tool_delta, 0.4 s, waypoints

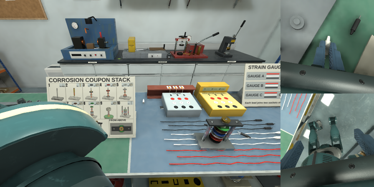R 292 51 55, 0 100 0, 72 0 -69, 110. L -530 483 438, -11 83 54, 94 -9 33, 10. Base. Head 44 34. Camera 501, 0 56 83, 100 0 0

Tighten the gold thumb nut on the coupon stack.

R500500500 L500500500500500500515 B500500500
